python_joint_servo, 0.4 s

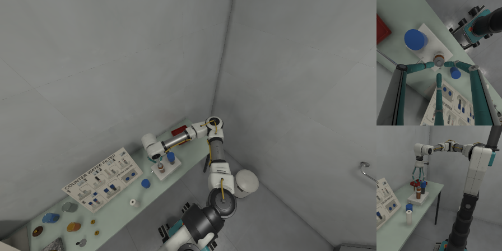R joints 90 45 -95 126 86 -86 -30, 475 -126 1012, 0 0 -100, -34 94 0, 31, tips 0 -22 200, 19 11 200, -19 11 200. Torso joints 447. Base. Camera 38 -55 1965, 47 -37 -80, -62 -79 0
arm.servo_j([1.563, 0.794, -1.652, 2.194, 1.503, -1.504, -0.519])
arm.gripper.move(0.031)
arm.move_thumb(0.000, -0.022, 0.200)
arm.move_index(0.019, 0.011, 0.200)
arm.move_middle(-0.019, 0.011, 0.200)
torso.move(0.447)
base.move(0.000, 0.000, 0.000)

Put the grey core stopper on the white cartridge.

arm.servo_j([1.543, 0.795, -1.665, 2.190, 1.477, -1.495, -0.521])
arm.gripper.move(0.032)
arm.move_middle(-0.020, 0.011, 0.200)
